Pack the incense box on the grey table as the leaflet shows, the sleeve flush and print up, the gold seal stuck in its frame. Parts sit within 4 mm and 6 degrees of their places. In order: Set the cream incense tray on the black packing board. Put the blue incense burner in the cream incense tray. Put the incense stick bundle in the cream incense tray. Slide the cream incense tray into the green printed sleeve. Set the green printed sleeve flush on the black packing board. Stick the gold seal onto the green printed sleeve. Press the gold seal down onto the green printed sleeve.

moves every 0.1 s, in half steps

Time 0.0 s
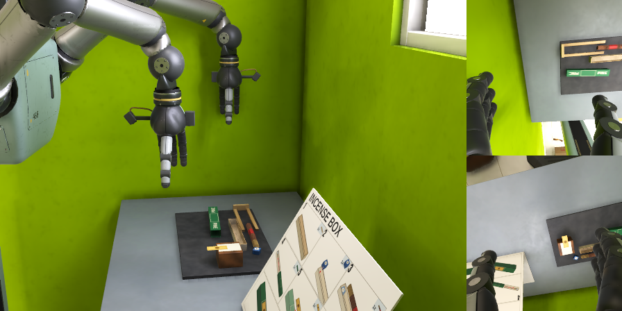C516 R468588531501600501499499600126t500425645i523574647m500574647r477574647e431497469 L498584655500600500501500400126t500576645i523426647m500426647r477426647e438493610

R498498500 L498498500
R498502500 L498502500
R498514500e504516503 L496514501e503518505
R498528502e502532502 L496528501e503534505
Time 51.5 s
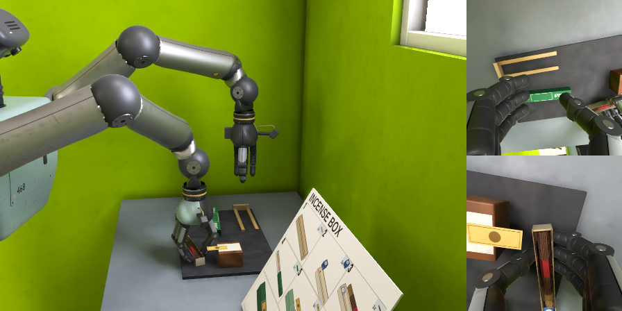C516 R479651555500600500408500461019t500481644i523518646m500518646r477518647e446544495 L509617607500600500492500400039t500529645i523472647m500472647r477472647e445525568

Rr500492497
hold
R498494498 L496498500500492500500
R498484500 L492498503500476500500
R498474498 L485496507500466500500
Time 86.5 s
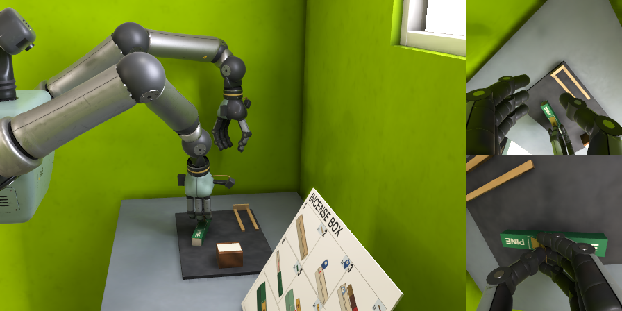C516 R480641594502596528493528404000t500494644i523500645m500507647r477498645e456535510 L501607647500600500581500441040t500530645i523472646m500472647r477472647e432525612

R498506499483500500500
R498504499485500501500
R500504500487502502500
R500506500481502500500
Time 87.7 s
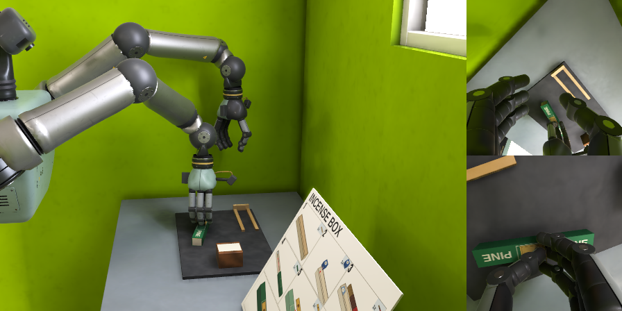C516 R480645595499599484492484402000t500494644i523499645m500508647r477498645e447542543 L501607648500600500581500441040t500530645i523472646m500472647r477472647e432525612

hold
hold
hold
R499504497498500499500t500502499m500495498
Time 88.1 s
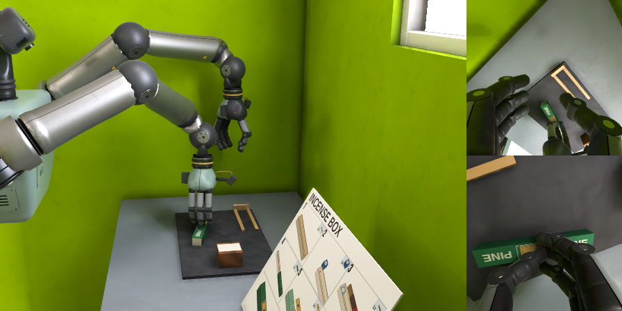C516 R480645595499599484492484402000t500494644i523499645m500508647r477498645e447543543 L501607647500600500581500441040t500530645i523472646m500472647r477472647e432525612

R499504497496500501500t500499500m500499500e497518516
R499504497494500500500i500501500m500501500r500501500e498524518
R499504496494500500500e498522518
R497500490t500498500i500502500m500501499r500502500
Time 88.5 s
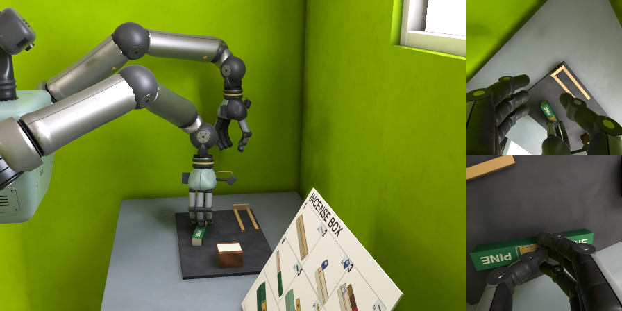C516 R480646595498598480492480402000t500494644i523500645m500510648r477498645e446546546 L501607648500600500581500441040t500530645i523472646m500472647r477472647e432525612

R497498484t500497500i500502500r500502500
R499496478t500492501i500506500m500504499r500506500
R497496478t500487501i500512501m500508499r500514501
R496496482t500481501i500515501m500513499r500517501
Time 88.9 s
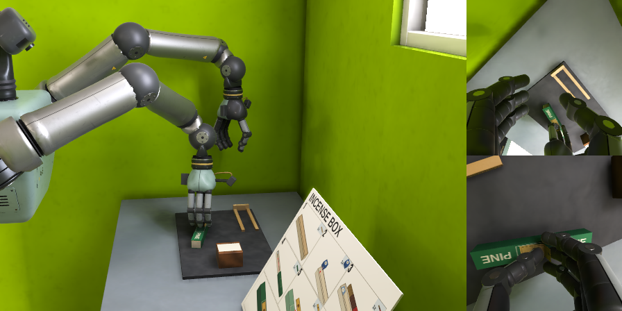C516 R480645591499598480492480402007t500489643i523508645m500514646r477507645e448544543 L501607647500600500581500441040t500530645i523472646m500472647r477472647e432525612

R498498489t500477501i500516501m500516499r500517501
Rt500482501i500514501m500518499r500515501
Ri500510501m500517499
Rt500489502m500515500
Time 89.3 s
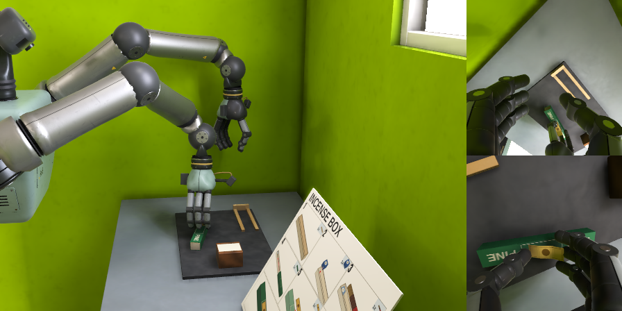C516 R480645590499598480492480402042t500473644i523523646m500532645r477523646e448543542 L501607647500600500581500441040t500530645i523472646m500472647r477472647e432525612

hold
R499502497m500502501
Rt500495502m500498501
Rm500496501
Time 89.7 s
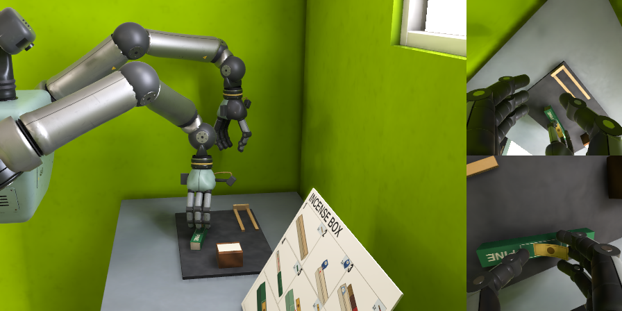C516 R480644590499598480492480402047t500471644i523525647m500536646r477525647e448543542 L501607647500600500581500441040t500530645i523472646m500472647r477472647e432525612

Rm500494501
Rt500496502m500494501
Rm500494501
Rm500495500
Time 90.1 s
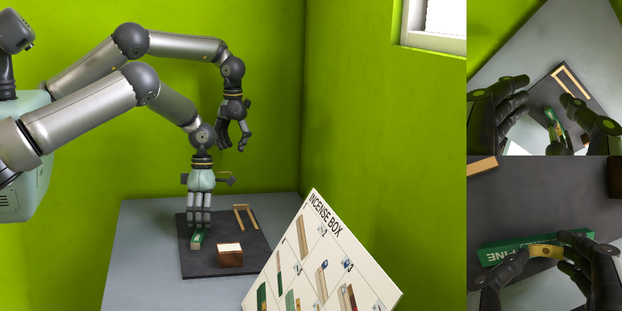C516 R480644590499598481492480402040t500471645i523525647m500529647r477525647e448543542 L501607647500600500581500441040t500530645i523472646m500472647r477472647e432525612

Rt500497502m500496500
Rm500497500
hold
Rt500497501
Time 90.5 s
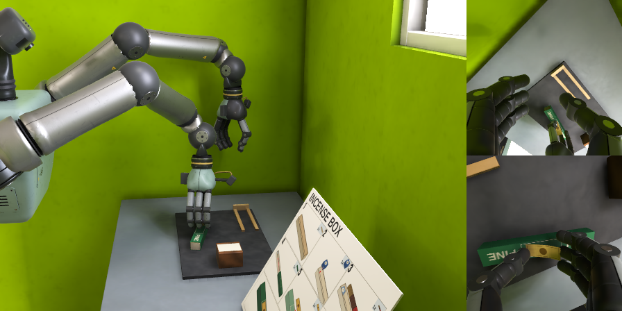C516 R480644590499598481492481402036t500472646i523525647m500526647r477525647e448543541 L501607647500600500581500441040t500530645i523472646m500472647r477472647e432525612

hold
Rm500500499
R498504495t500494500i500503500m500503499r500503500
R498504489t500490500i500507500m500508499r500507500
R495506483t500485500i500510500m500513500r500510500
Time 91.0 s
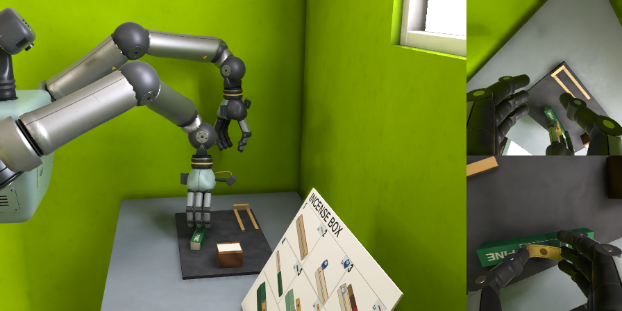C516 R480644589499598481492481402041t500470645i523527647m500528646r477527647e449543541 L501607647500600500581500441040t500530645i523472646m500472647r477472647e432525612

R496506482t500482500i500511500m500516500r500511500
R497506484t500482499i500509500m500515500r500509500
R497508490t500484499m500512499
R498508495t500486499
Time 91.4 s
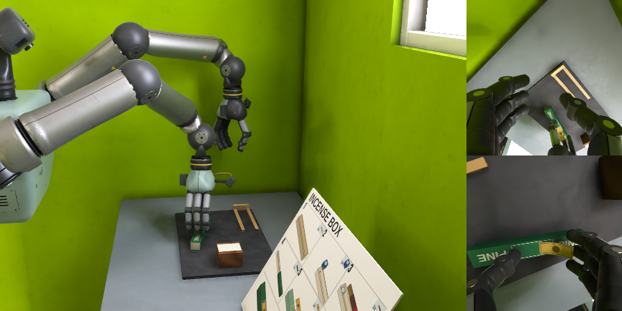C516 R480644587499598481491481402069t500458644i523538647m500545646r477538647e450542538 L501607647500600500581500441040t500530645i523472646m500472647r477472647e432525612

Rt500488500m500503500
Rm500500501
Rt500491501m500498501
Rt500492501m500496500
